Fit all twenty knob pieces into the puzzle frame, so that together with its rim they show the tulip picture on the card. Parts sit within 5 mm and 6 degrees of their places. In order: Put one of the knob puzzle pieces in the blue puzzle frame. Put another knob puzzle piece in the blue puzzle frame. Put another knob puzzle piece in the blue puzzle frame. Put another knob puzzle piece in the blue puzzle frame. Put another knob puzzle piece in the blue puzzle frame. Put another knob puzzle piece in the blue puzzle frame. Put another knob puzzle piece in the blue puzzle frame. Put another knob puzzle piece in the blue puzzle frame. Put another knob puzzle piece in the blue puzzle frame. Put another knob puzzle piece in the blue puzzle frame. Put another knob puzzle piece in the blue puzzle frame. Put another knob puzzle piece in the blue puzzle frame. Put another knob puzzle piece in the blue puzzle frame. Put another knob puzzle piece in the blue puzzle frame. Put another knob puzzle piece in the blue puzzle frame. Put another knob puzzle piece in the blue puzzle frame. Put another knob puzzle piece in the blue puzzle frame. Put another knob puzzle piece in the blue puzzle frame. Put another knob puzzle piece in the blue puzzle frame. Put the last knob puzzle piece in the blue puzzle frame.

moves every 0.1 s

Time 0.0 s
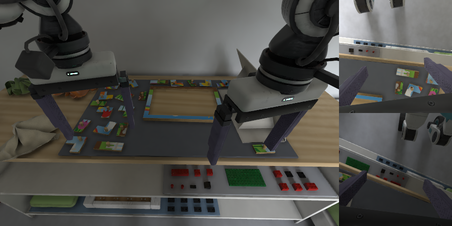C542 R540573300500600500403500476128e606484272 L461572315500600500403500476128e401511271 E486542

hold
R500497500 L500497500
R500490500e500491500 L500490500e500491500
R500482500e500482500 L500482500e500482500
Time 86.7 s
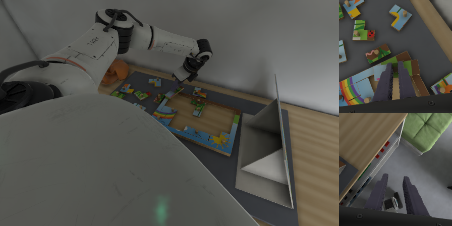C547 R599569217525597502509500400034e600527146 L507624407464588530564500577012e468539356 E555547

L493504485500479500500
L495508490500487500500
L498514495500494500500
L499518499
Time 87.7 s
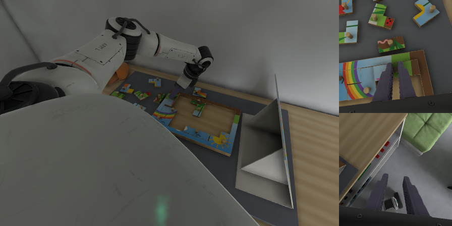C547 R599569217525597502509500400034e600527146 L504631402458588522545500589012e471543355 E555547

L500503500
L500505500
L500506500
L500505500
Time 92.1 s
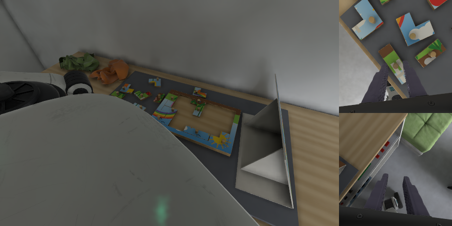C547 R599569217525597502509500400034e600527146 L436632343493599510581500558034e387533295 E555547

L500514500500500500493
L500513501
L500509501
hold
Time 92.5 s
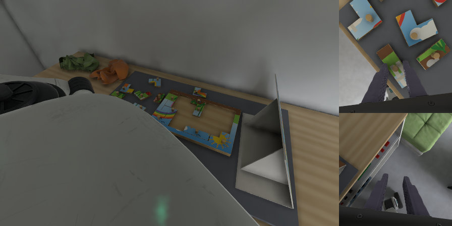C547 R599569217525597502509500400034e600527146 L436637344493599510581500558027e387535298 E555547

L500501500
hold
L500500500500500500473
hold
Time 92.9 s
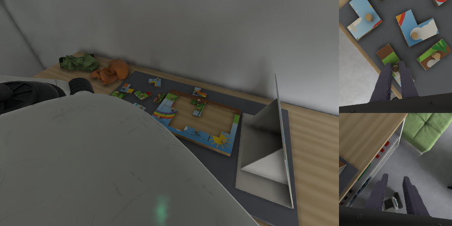C547 R599569217525597502509500400034e600527146 L436637344493599510581500558013e387535298 E555547

hold
hold
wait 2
L500489500
L502479500
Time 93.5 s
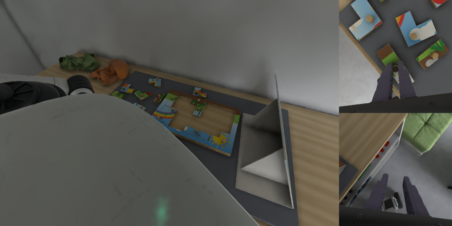C547 R599569217525597502509500400034e600527146 L436634344493599510581500558012e387534297 E555547

L509476501500502500500
L519478504500506500500e502501508
L532484507500511501500e507506526
L545491510500515500500e515506544
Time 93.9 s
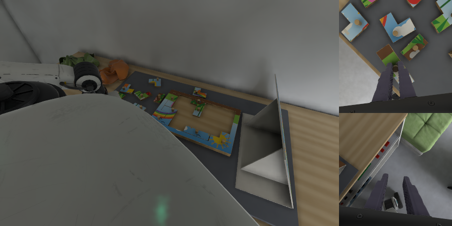C547 R600569217525597502509500400034e600527146 L447625346494599511588500548012e388534302 E555547

L554497511500517500500e521509554
L558499512500519500500
L558500513500519500500
L559500513500519499500
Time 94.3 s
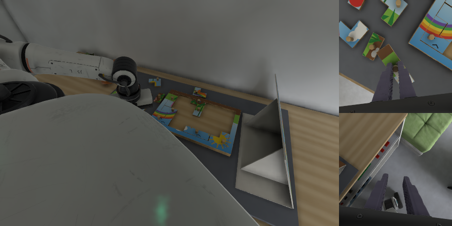C547 R599569217525597502509500400034e600527146 L473625351496599512598501521012e402537327 E555547

L559500512500520499500
L559500512500520499500
L559500512500519499500
L559499512500519499500
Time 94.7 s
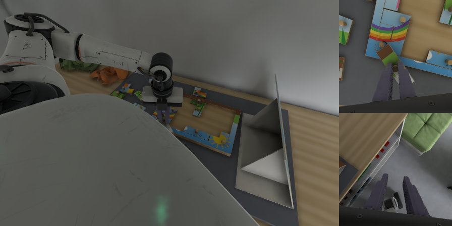C547 R599569217525597502509500400034e600527146 L499625356501599512600501490012e423538346 E555547

L558500512500519499500e550499525
L559500513501519499500
L559499513501519499500
L558500512500519499500
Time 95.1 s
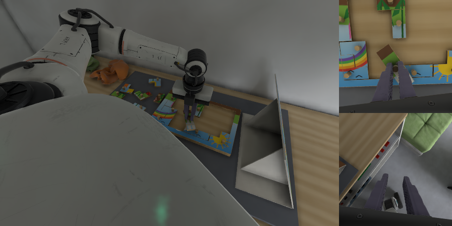C547 R599569217525597502509500400034e600527146 L525625361504599511592500462012e447538355 E555547

L559499512500519499500
L559500512501519499500
L558500512501520499500e551501498
L557500513501519499500e552501494
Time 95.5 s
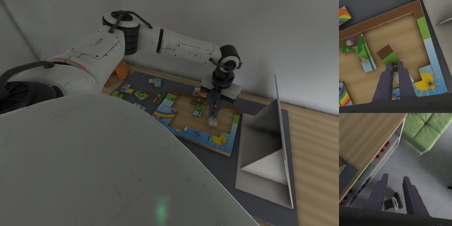C547 R599570217525597502509500400034e600527146 L552625366507599509577500436012e471539355 E555547

L552500512501517499500
L544502510501515499500
L531504507501510499500
L519507505500506499500
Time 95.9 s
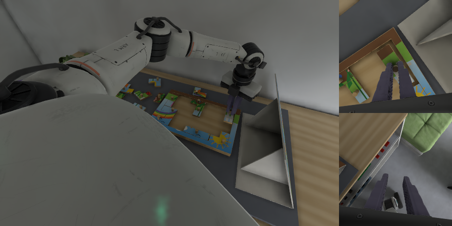C547 R599569217525597502509500400034e600527146 L569626370509599507563500422012e490541351 E555547

L508514504
L501519502
L499514500501500500500
hold
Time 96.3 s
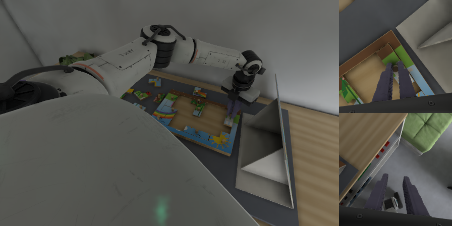C547 R599569217525597502509500400034e600527146 L571632370510599508562500421012e493545349 E555547

hold
hold
hold
L500500501
L500501501
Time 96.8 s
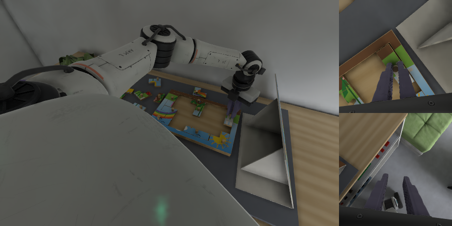C547 R599569217525597502509500400034e600527146 L570632371510599508562500421012e493545349 E555547

L500504500
L500505500
L500505500
L501504500
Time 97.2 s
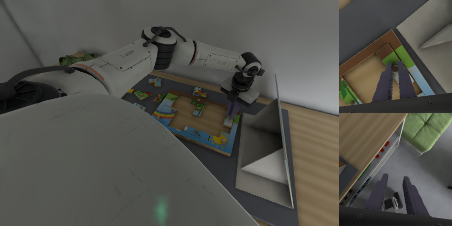C547 R599569217525597502509500400034e600527146 L570634371509599508562500421012e494546349 E555547

L501503500
L502502500
hold
hold
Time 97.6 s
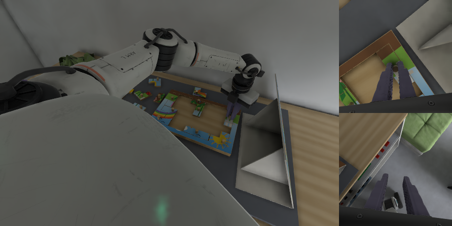C547 R599569217525597502509500400034e600527146 L571635371509599508562500421012e494546348 E555547

hold
L500500501500501500510
L500500501500500500509
hold
L500500500500500500500
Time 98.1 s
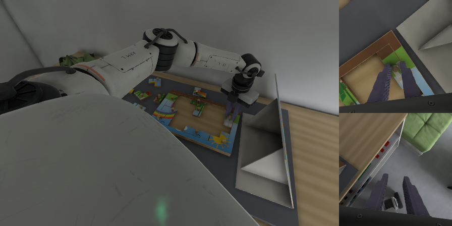C547 R599569217525597502509500400034e600527146 L571635371510599508562500421022e494546348 E555547

L500498500
L500489499
L498482499500501500500
L490483499500503500500
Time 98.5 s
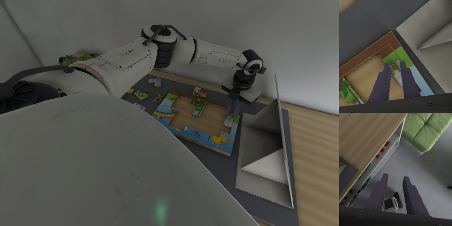C547 R599569217525597502509500400034e600527146 L571630371510599508561500421021e493544349 E555547

L479488498499505501513
L465491497499509501500
L454494496499512501500
L447497495499514502500
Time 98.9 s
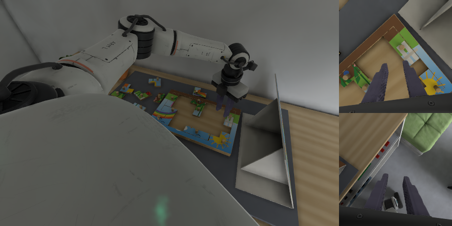C547 R599569217525597502509500400034e600527146 L556626369510599506550500414034e477541354 E555547

L443500494499515502500
L442501493498515502500
L441500493498515503500
L441501494499515503500e449493494
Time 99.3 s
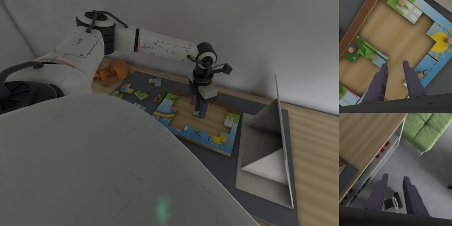C547 R600569217525597502509500400034e600527146 L531626367508600503529500404034e453539356 E555547

L442501494499516502500
L442500494499516502500
L441501494499515503500
L442501494499515503500
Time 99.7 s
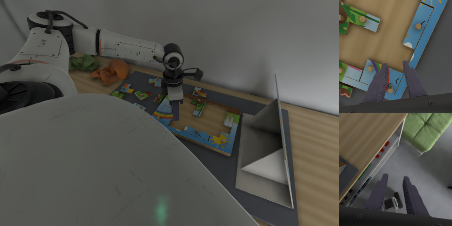C547 R600569217525597502509500400034e600527146 L505626364506600501506501400034e430538349 E555547

L442500494499515503500
L442500495500515502500
L442501495500515502500
L442501494500515503500e462497465
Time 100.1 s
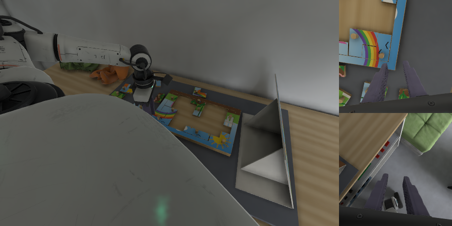C547 R600569217525597502509500400034e600527146 L479626362504600500482501402034e410537336 E555547

L445502494500515503500e467498465
L451506495500513502500e474497468
L459510496500511502500e482495475
L471513497500507501500e489498484
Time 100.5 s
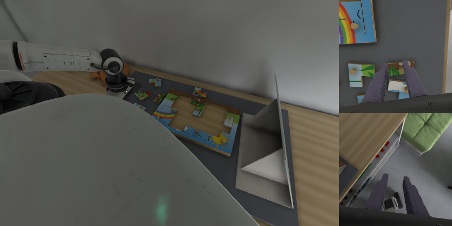C547 R600569217525597502509500400034e600527146 L457629360501600500463501407034e398535321 E555547

L483512498500504501500
L492507500
hold
hold
